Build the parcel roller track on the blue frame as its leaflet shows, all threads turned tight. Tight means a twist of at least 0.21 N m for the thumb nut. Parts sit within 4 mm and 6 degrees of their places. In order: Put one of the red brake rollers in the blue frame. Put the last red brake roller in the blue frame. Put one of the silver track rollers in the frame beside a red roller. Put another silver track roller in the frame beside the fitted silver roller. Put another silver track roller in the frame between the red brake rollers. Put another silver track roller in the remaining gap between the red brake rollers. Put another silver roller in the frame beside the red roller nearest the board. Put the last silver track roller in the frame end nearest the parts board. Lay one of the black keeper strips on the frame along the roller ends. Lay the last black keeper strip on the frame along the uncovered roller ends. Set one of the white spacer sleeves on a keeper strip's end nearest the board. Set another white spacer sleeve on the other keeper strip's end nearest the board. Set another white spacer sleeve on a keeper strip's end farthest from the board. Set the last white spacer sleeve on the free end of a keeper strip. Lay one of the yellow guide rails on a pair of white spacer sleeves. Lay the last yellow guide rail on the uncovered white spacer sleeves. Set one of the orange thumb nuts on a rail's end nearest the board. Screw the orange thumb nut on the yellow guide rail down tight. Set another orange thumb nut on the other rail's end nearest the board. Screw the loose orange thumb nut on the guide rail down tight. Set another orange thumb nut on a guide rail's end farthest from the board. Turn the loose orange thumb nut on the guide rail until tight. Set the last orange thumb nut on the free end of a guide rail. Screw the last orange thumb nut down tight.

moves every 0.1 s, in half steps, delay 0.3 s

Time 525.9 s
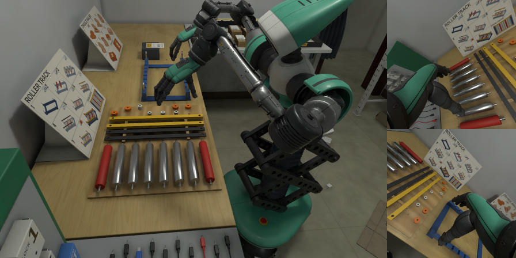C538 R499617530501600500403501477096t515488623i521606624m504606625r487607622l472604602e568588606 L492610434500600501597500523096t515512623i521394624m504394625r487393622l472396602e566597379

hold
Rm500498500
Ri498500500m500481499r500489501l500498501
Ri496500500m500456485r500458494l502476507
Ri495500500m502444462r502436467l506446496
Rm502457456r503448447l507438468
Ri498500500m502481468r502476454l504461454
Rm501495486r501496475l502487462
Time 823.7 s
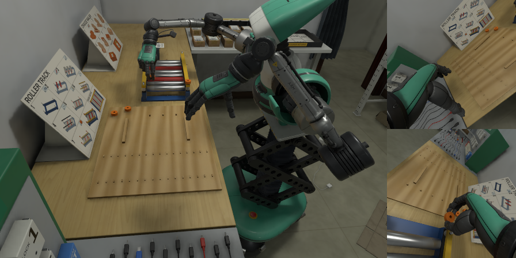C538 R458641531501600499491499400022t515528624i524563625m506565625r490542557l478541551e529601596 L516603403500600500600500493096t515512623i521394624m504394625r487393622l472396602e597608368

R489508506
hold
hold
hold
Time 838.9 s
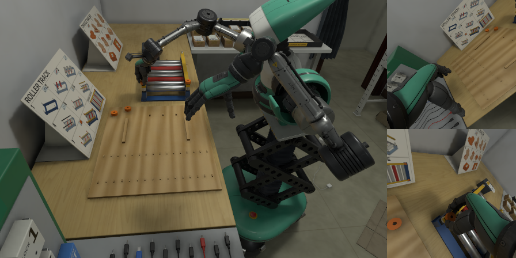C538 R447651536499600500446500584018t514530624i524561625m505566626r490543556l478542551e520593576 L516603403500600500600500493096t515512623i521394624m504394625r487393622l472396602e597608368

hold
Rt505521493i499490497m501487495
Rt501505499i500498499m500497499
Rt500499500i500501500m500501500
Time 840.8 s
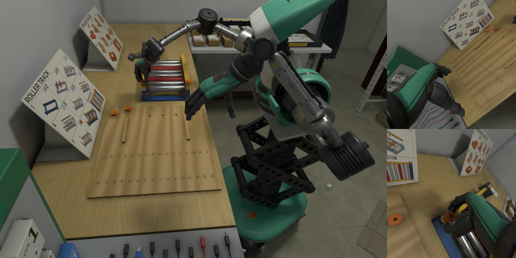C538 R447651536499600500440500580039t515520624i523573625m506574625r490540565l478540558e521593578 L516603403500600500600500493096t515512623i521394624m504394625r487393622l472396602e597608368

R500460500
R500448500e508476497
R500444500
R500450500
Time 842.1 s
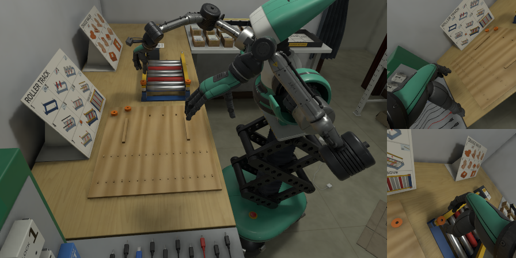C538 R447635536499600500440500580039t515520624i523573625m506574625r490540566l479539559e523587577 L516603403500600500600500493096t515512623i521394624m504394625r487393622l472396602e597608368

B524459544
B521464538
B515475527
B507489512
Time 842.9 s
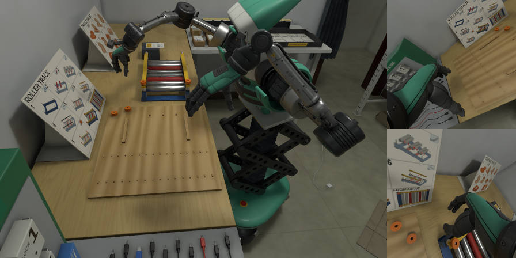C538 R426636529500600499428500569039t515520624i523573625m506574625r490540566l479539559e494587581 L516603409501600500599499510096t515512623i521394624m504394625r487393622l472396602e602608388

hold
hold
R501498499
hold
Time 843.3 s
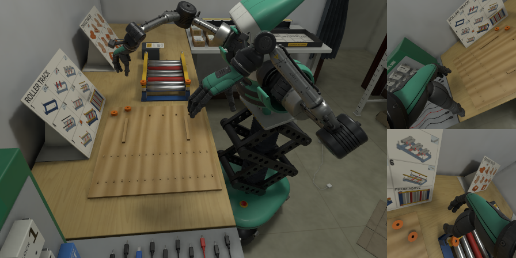C538 R427635528499600500428500569039t515520624i523573625m506574625r490540566l479539559e495587581 L517603408500600500600500510096t515512623i521394624m504394625r487393622l472396602e603608388

hold
R501502496500494500500
R503502491500486500500
R504504487500480500500
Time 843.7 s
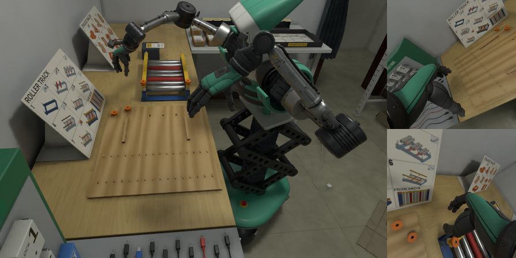C538 R427635528499600500428500569039t515520624i523573625m506574625r490540566l479539559e495587581 L517603408500600500600500510096t515512623i521394624m504394625r487393622l472396602e602608388

R505504483500476500500
R506506479500470500500
R506508476500466500500
R506510476500464500500
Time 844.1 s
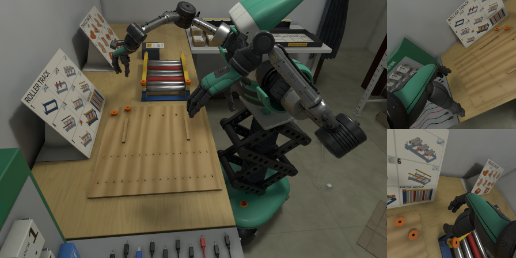C538 R427636527499600500422500562039t515520624i523573625m506574625r490540566l479539559e495587582 L517603408500600500600500510096t515512623i521394624m504394625r487393622l472396602e603608388

R508510474499462501500e505502518
R508508474499462501500
R508508474500462500500
R508510474500462500500
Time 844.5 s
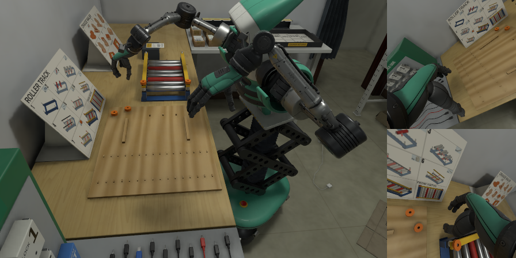C538 R428638521500600500409500542039t515520624i523573625m506574625r490540566l479539559e495589585 L517603408500600500600500510096t515512623i521394624m504394625r487393622l472396602e603608388

R506510473500462500500
R508514474500462500500
R508526474499464501500
R505544477499466501500e497518509
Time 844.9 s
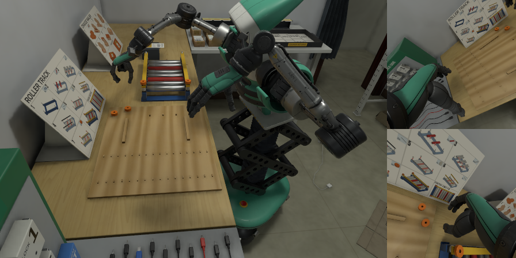C538 R430640516500600500401500514039t515520624i523573625m506574625r490540566l479539559e495590588 L517603408500600500600500510096t515512623i521394624m504394625r487393622l472396602e602608388

R505560480500472500500e494522503
R504564487500480500500e493526502
R503562494499490499500e494524503
R501546499497496500500
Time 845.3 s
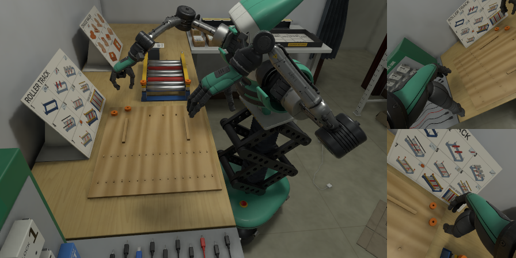C538 R431646510500600500401500486039t515520624i523573625m506574625r490540566l479539559e495594590 L517603409500600500600500510096t515512623i521394624m504394625r487393622l472396602e603608388

R501532499
R501514499
hold
hold
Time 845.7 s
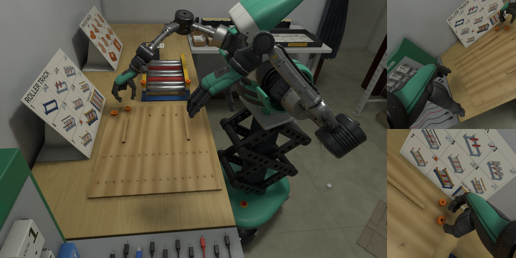C538 R432659508500600500403500476039t515520624i523573625m506574625r490540566l479539559e494598590 L517603408500600500600500510096t515512623i521394624m504394625r487393622l472396602e602608388

hold
hold
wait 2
R501512501
R501526501
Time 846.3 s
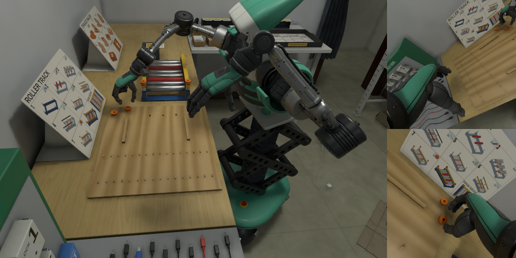C538 R432661508500600500403500476039t515520624i523573625m506574625r490540566l479539559e493599590 L517603409500600500600500510096t515512623i521394624m504394625r487393622l472396602e602608388

R503536500
R503538500
R503532500
R500522500
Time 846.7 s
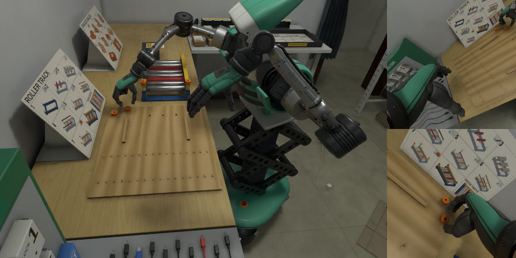C538 R432664508500600499403500476039t515520624i523573625m506574625r490540566l479539559e493601590 L517603409500600500600500510096t515512623i521394624m504394625r487393622l472396602e602608388

R500512500
hold
hold
Rt500503500i500498500m500497500
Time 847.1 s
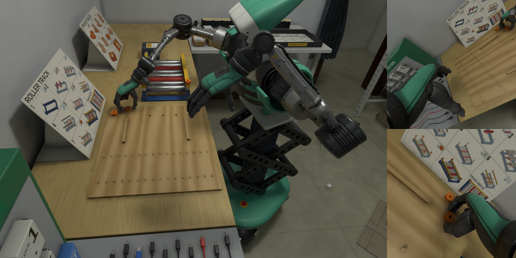C538 R432671508500600500403500476039t515520624i523573625m506574625r490540566l479539559e492604590 L517603408500600500600500510096t515512623i521394624m504394625r487393622l472396602e602608388

Rt500505500i500496500m500495500
Ri500496500m500495500
Rt499504500i500496500m500495500
Rt499504500i500496500m500495500
Rt500504500i500496500m500495500
Rt500504500i500495500m500495500
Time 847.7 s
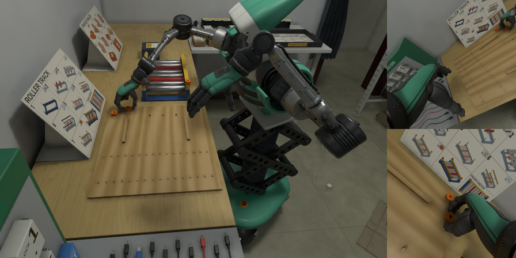C538 R432671508500600499403500476031t516524624i523570625m506569625r490540566l479539559e492604590 L517603409500600500600500510096t515512623i521394624m504394625r487393622l472396602e602608388

Rt500499500i500495500m500500499
Ri500495500
Rt500506499i500499500m500497499
Rt501513497i500498499m500494499r500500497l500500498
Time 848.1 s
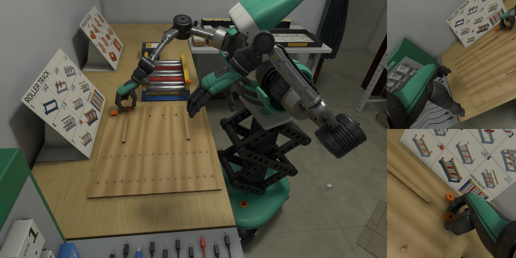C538 R432671508500600499403500476024t515526625i523565625m506565626r490540566l479539559e492604590 L517603409500600500600500510096t515512623i521394624m504394625r487393622l472396602e602608388

Ri500499499
R500498500i499497498r500500497l501500497
R500482500i499496499m499493498r500500497e503486500
R500464500t501511498r500500497l501501498
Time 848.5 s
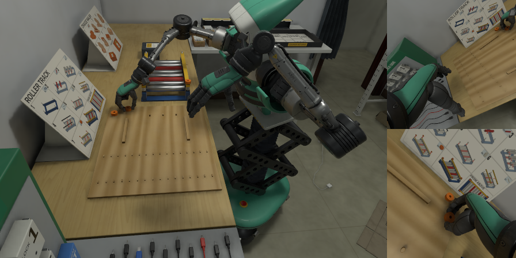C538 R432671508500600499403500476023t515526625i524564626m506565625r490540566l479539559e492604590 L517603409500600500600500510096t515512623i521394624m504394625r487393622l472396602e602608388

R500444500r500500497l500500498
R500430503t501511497m500493497r500500497l500500498
R502414513501498499500t501512497i499495498l500500498
R502408527501494499500r500501497l500501498e518466525
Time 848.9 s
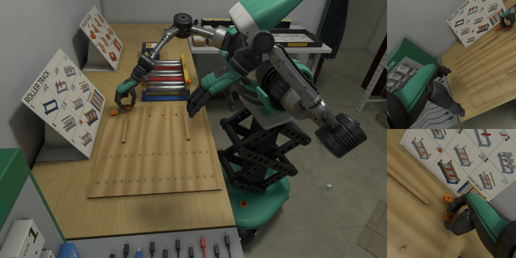C538 R432667508500600499403500477022t515528624i524564625m506565626r490540562l479539556e493601590 L517603409500600500600500510096t515512623i521394624m504394625r487393622l472396602e603608388

R503416552500490500500l500501498e528476546
R504434578501486501500t500513497m500493497e537490568
R503460596500484500500m500492497r500501499l500501499e543508579
R503478605500482500500t501515496i499494499l500501499e548520581
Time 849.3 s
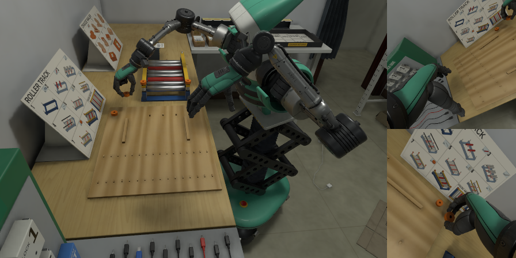C538 R432650511500600500403500475022t515528624i523564625m506564625r490540559l479540553e495596593 L517603408500600500600500510096t515512623i521394624m504394625r487393622l472396602e603608388

R506494607500480500500r499501499e552526576
R506496607500480500500r499501499
R504498609500480500500
R504498609503480500500
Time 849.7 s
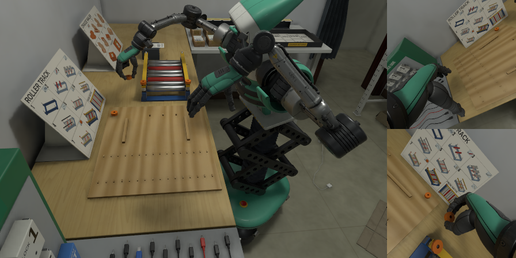C538 R433640530500600500407500463022t515527625i523564625m506564625r490541557l478541552e504597609 L517603409500600500600500510096t515512623i521394624m504394625r487393622l472396602e603608388

R506502610503482500500
R507500609500482500500
R507500609500480500500
R504498609501480499500
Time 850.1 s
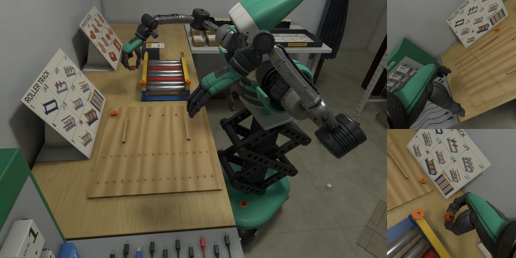C538 R435640553500600500414500450022t515528625i523563625m506564625r490542556l478541551e516604624 L517603409500600500600500510096t515512623i521394624m504394625r487393622l472396602e602608388

R504500609501480499500
R506500607503480500500
R507500609503480500500
R507498609501480499500
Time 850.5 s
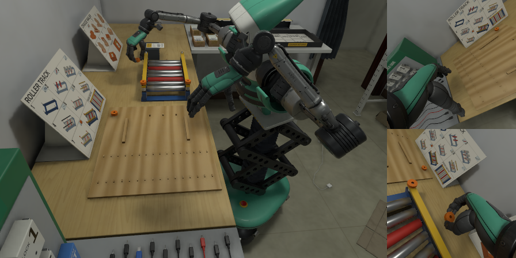C538 R436640576500600500422500438022t515528625i523563625m506564625r490542556l478541551e526609631 L517603409500600500600500510096t515512623i521394624m504394625r487393622l472396602e602608388

R506500607500482500500
R506500605501482501500
R506502599503482500500
R505502588501482499500
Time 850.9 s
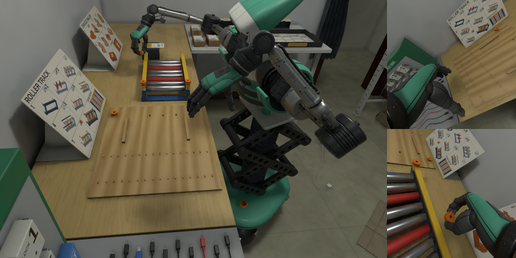C538 R437640600500600500432500427022t515528625i523563625m506564625r490542556l478541551e531612633 L517603409500600500600500510096t515512623i521394624m504394625r487393622l472396602e602608388

R505506573501486499500e480488492
R505508559503490500500e483488492
R503508541501492501500e486492495
R502512527t500514496i500495498m500491496r500501499e489498495
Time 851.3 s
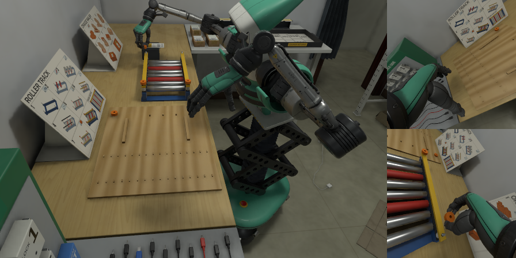C538 R439640621500600500443500418022t515528625i523563625m506564625r490542556l478541551e530611633 L517603409500600500600500510096t515512623i521394624m504394625r487393622l472396602e602608388

R499506513501498499500e493500499
Re499496499
hold
hold
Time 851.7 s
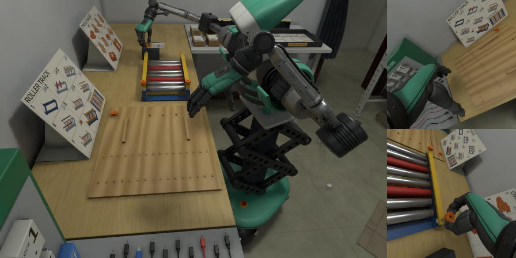C538 R439642631500600500448500415021t515528625i523563625m506564625r490542556l478541551e527610631 L517603409500600500600500510096t515512623i521394624m504394625r487393622l472396602e603608388

hold
hold
hold
R498512496
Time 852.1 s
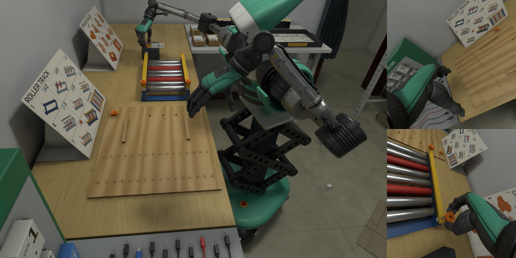C538 R439642631500600500448501415021t515527624i524563625m507564625r490543556l478541551e526610631 L517603408500600500600500510096t515512623i521394624m504394625r487393622l472396602e603608388

R498522493
R498524493
R498518496
R498512496
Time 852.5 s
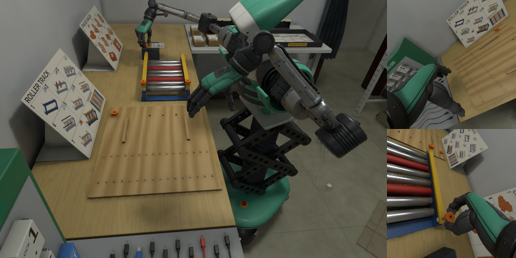C538 R439644631501600500448501415021t515527624i524563625m507564625r490543556l478541551e526610631 L517603409500600500600500510096t515512623i521394624m504394625r487393622l472396602e603608388

R499510499
R500510500
R501510501
R501508501
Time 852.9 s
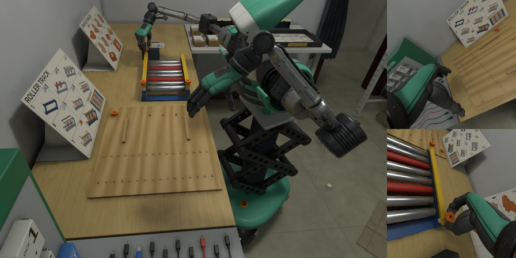C538 R438648630501600500448501415021t515527624i524563625m507564625r490543556l478541551e527611631 L517603409500600500600500510096t515512623i521394624m504394625r487393622l472396602e603608388

R500508500
hold
hold
Rt501515496i499496499m499491497
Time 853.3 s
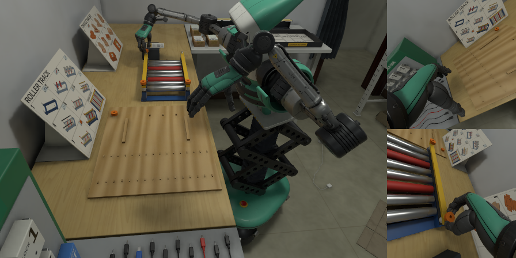C538 R438650630501600500448501415021t515527624i524563625m507564625r490543556l478541551e527611631 L517603409500600500600500510096t515512623i521394624m504394625r487393622l472396602e603608388

hold
Rt501511497i499497499m499493497
Rt500504499i500499500m500498499
Rt500499500i500501500m501500500
Rt500499500m501501500
Rt500498500i500502500m500502500
Rt500498500i500503500m500503500
Rt500497500i500503500m500503500
Rt500498500r500500501l500500501
Rt500499500i500502500m500502500r500500503l500500503
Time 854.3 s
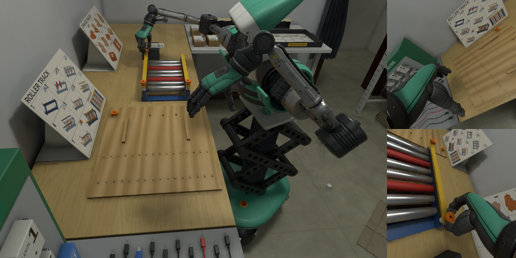C538 R438651630501600500448501415026t515525625i524565625m507566625r490543556l478541551e527611631 L517603408500600500600500510096t515512623i521394624m504394625r487393622l472396602e603608388

Rt500501500i500502500r500499504l500499503
Rr500498507l501498506
Rr500499504l501499503
Rr500501504l500500503
Ri500501501r500500502l500500502
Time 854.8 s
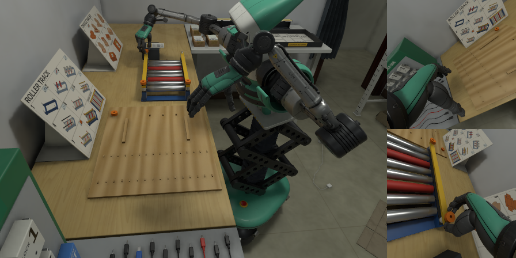C538 R438651630501600500448501415031t515523624i524568625m507569625r490542558l478541553e527611631 L517603409500600500600500510096t515512623i521394624m504394625r487393622l472396602e603608388

Rm499500501r500500502
R497498500
R480498498r500499501l501500501
R467496497r500499501
R490496493499500501500l501499501
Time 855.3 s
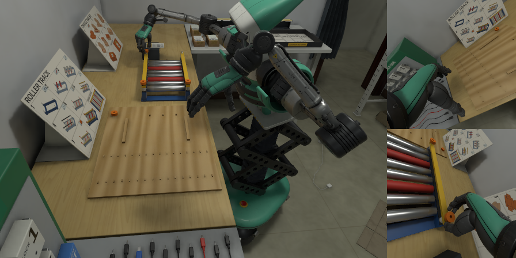C538 R438651630501600500448501415031t515524624i524570626m507570625r490541564l478540558e527611631 L517603409500600500600500510096t515512623i521394624m504394625r487393622l472396602e603608388

R521498490r500500501
R532498481t502504499
R525496468
R506498459t505506499
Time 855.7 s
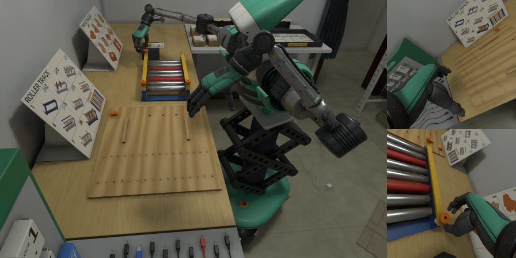C538 R435650629500600500448500415034t514521625i524570626m506570626r490540566l479540559e523610629 L517603409500600500600500510096t515512623i521394624m504394625r487393622l472396602e603608388

R486498459t504508499
R467500471t502509499
R457500487t499509499e457482476 Le500502500
R462500514t496506499
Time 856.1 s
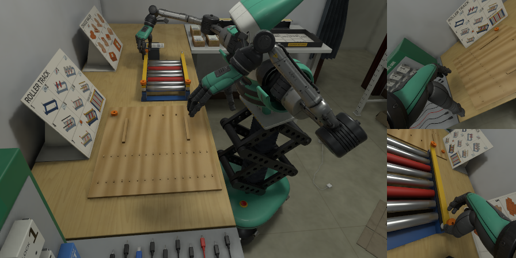C538 R439650624500600500448500415036t515519625i524570626m506570626r490540566l479539560e530612633 L517603409500600500600500510096t515512623i521394624m504394625r487393622l472396602e603608388

R477500536t496501500
R501502542t497496501
R519500538t498493501
R535502524t500489502
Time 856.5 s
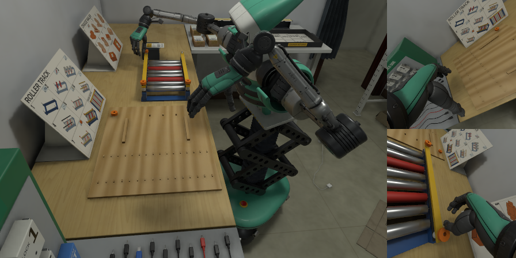C538 R432650621500600500448500415026t518529623i524570626m506570626r490540566l479539560e522609628 L517603408500600500600500510096t515512623i521394624m504394625r487393622l472396602e603608388

R544502509t503486503
R541500489t508487503
R529498469500500500500t511493502
R506498459t508499500
